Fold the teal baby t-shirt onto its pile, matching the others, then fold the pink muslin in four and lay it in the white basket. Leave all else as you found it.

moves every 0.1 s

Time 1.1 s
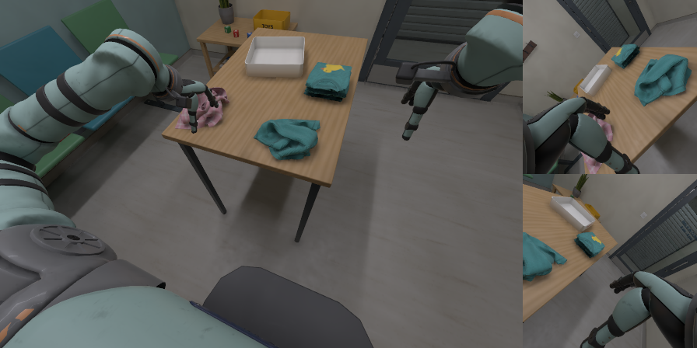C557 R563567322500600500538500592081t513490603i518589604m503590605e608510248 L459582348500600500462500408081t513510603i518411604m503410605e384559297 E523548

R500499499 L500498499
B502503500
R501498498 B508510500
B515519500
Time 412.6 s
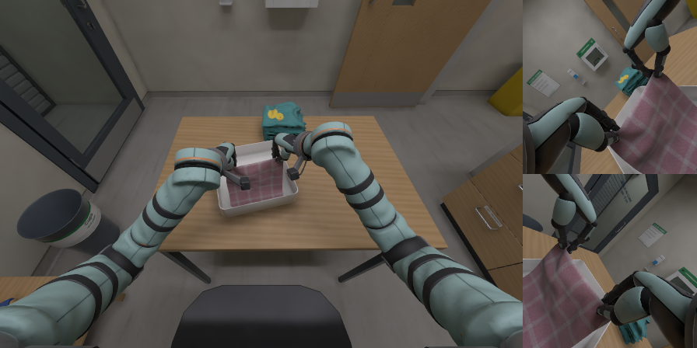C553 R511605344485597518447477582000t516533604i518546607m505544604e577609278 L480605336505597523492523403000t510465603i518456606m502453604e424613274 E500548

R498501506 L498502506499500500500
R498501506 L498502506
R499500504 L499500503
R500499501500500500500 L499499500
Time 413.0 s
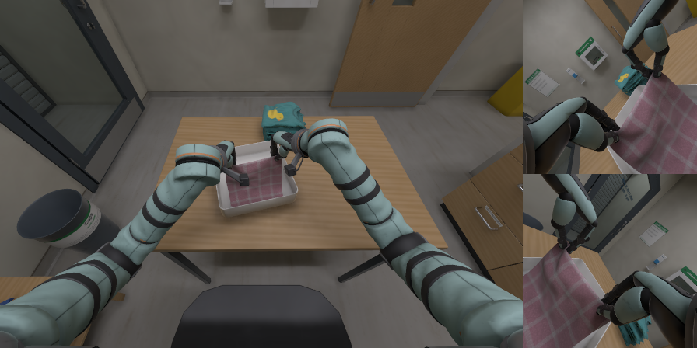C553 R510606346486598517447478582000t516533604i518546607m505544604e576608279 L479606338505597522492522403000t510465603i518456606m502453604e423612275 E500548

hold
hold
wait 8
R499503503 L499503503499500500500
R498507507499500499500 L498507508
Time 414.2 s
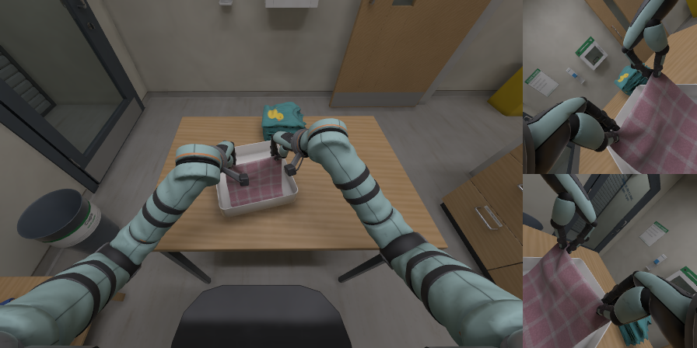C553 R510607347486598517447478582000t516533604i518546607m505544604e575608279 L479607339505598521492522403000t510464603i518456606m502453604e423612275 E500548

R497509509 L497508509499501500500e491495504
R497509509 L497509509e491495504
R498508509499500500500 L497509509499500500500e494496503
R498508509499500499500 L498508509
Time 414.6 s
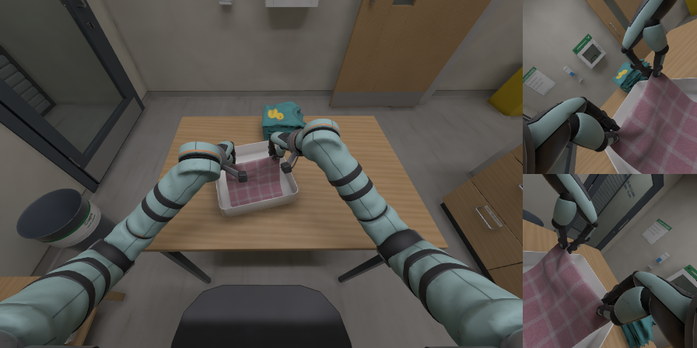C553 R509611351487598515447480582000t516533604i518546607m505544604e574608280 L478611343505598519492520402000t510464603i518456606m502453604e420610276 E500548

R498508509 L498508509499500500500
R498508508 L498508508499500500500
R498509508499500499500 L498508507499500500500
R498508507 L497508507499500500500
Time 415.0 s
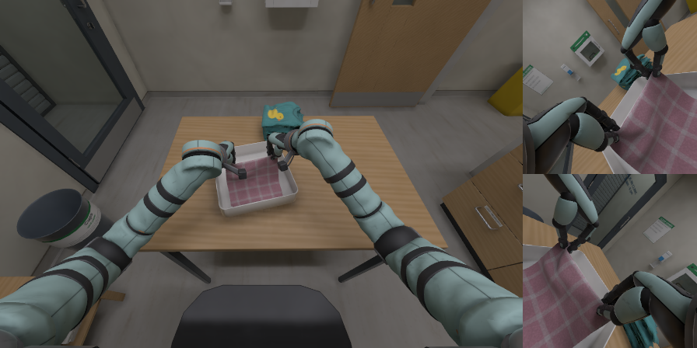C553 R508615355487598514447481583000t516533604i518546607m505543604e572607282 L477615347505598518492518402000t510464603i518456606m502453604e418609277 E500548

R498508507499500500500 L497508507499500500500
R498508507499500500500 L498508507499500500500
R499507507499500499500 L498508507499500500500
R499508507499500499500 L498508507499500500500
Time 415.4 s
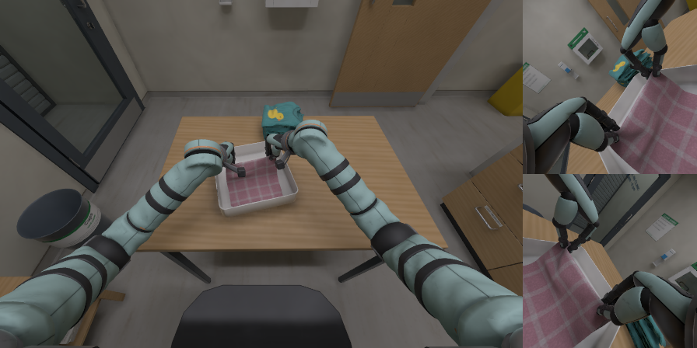C553 R507620359489599512447484583000t516533604i518546607m505543604e571606283 L476620351505599516492516402000t510464603i518456606m502453604e418608277 E500548

R498508507499500499500 L498508507499500500500
R498508506 L498508507499500500500
R498508506499500499500 L498508507499500500500
R498508507 L498508506498500501500
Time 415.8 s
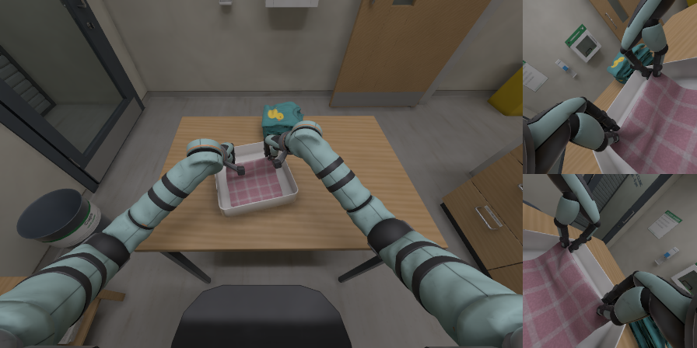C553 R506624362490599510446486583000t516533604i518546607m505543604e569605285 L475624354505599514492514401000t510464603i518456606m502453604e417608278 E500548

R499507506 L498508506
R499507505499500499500 L499507505499500500500
R499506505 L499506505
R499506505 L498506505499500500500
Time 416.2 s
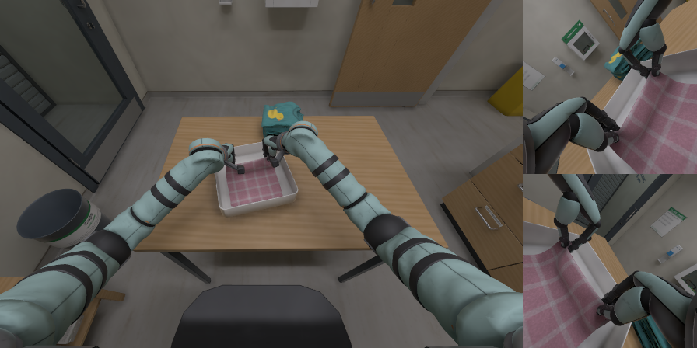C553 R506628365491599508446488583000t516533604i518546607m505543604e567604286 L474628357505599512492512401000t510464603i518456606m502453604e418607279 E500548

R499506505499500500500 L498506505
R499506505 L499506505499500500500
R499507505499500499500 L499507505
R499506505 L499506505499500500500
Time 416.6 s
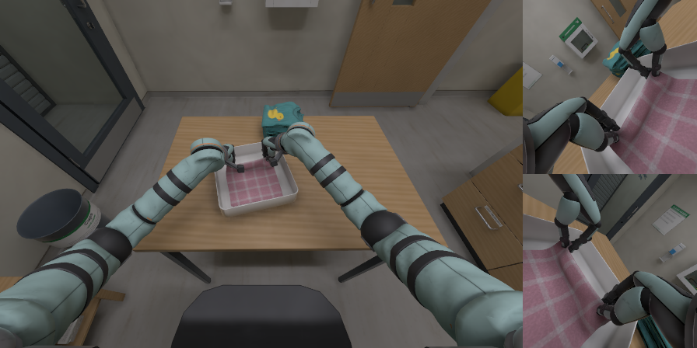C553 R505632368492599507446490584000t516533604i518546607m505543604e565603288 L474632360505599510492511401000t510464603i518456606m502453604e418606280 E500548

L499503502
R500499500
hold
hold
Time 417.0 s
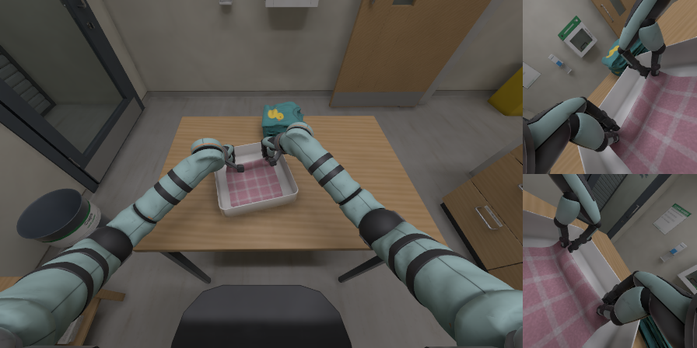C553 R505633369492599507446490584000t516533604i518546607m505543604e564602288 L474633361505599509492510401000t510464603i518456606m502453604e419606280 E500548

hold
hold
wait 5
R500502500 L499501501
R499504502499500499500 L499504503499500500500
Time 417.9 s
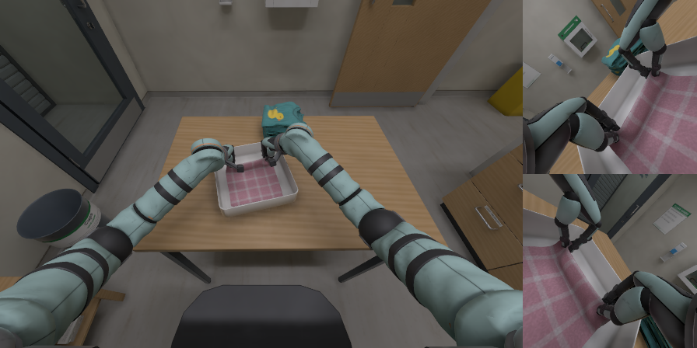C553 R505634369492599506446490584000t516533604i518546607m505543604e564602288 L473634361505599509492510401000t510464603i518456606m502453604e419606280 E500548

R499505503 L499505503
R499505503 L499505503499500501500
R499504502499500500500e500493506 L500505502
R500503501499500499500e502492507 L500504501499500500500
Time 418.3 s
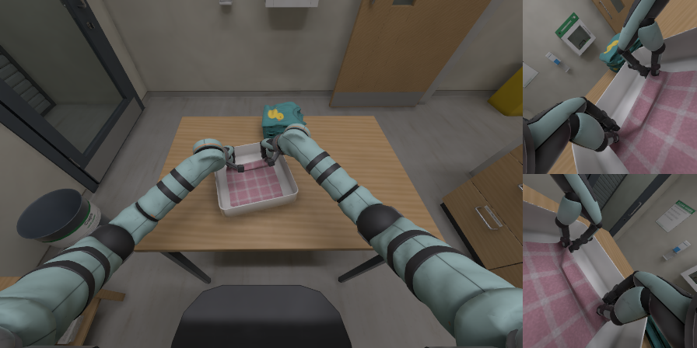C553 R504637370493600505446492584000t516533604i518546607m505543604e563601290 L473637363504600508492508401000t510464603i518456606m502453604e419606281 E500548

R501503501 L500503500
R501503501499500499500 L500502500499500500500
R500501500 L500501500
R500499499500500500500
